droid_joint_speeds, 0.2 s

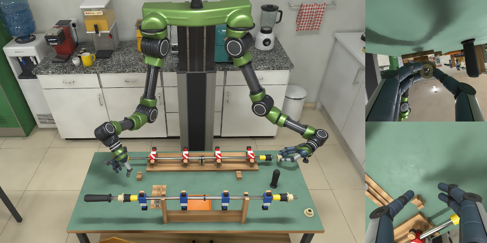R joints 27 18 98 43 -102 110, 559 -379 941, 7 1 -100, -56 -83 -5, 47, tips 0 -33 146, 12 32 147, -12 32 147. L joints 58 23 57 82 -103 144, 439 444 912, 8 -94 -33, 97 0 26, 18, tips 0 21 145, 12 -15 146, -12 -14 147. Torso joints 654. Base. Camera 1513 -24 2022, -78 -4 -62, -2 100 -3

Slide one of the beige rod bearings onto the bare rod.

[0.00, 0.00, 0.00, 0.00, 0.00, 0.00, 0.63, 0.000, 0.000, 0.000, 0.000, 0.000, 0.000, 0.000, 0.000, 0.000, -0.04, 0.18, -0.39, 0.02, -0.13, -0.09, 0.98, 0.000, 0.000, 0.000, 0.000, 0.000, 0.000, 0.000, 0.000, 0.000, 0.000, 0.000, 0.000, 0.00]
